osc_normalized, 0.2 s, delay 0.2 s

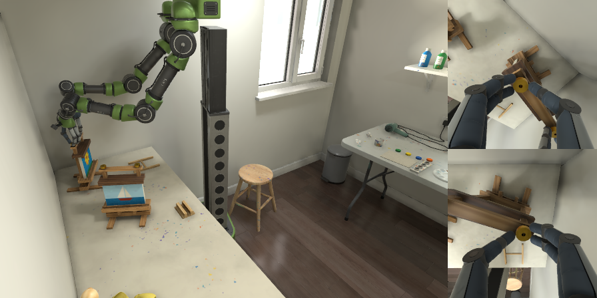R 659 -60 302, 1 0 -100, 37 -93 0, 24, tips 0 -20 145, 12 20 147, -12 20 146. L 672 86 303, 0 0 -100, 76 -65 0, 21, tips 0 18 145, 12 -19 147, -12 -20 146. Base. Camera 284 1533 955, -26 -84 -47, -96 28 1

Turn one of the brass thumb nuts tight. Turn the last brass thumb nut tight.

[0.000, 0.000, 0.000, 0.001, 0.001, 0.004, 0.61, 0.000, 0.000, 0.000, 0.000, 0.000, 0.000, 0.000, 0.000, 0.000, -0.002, 0.002, 0.001, 0.000, 0.000, 0.000, 0.66, 0.000, 0.000, 0.000, 0.000, -0.007, 0.001, 0.000, 0.000, 0.000, 0.000, 0.000, 0.000]
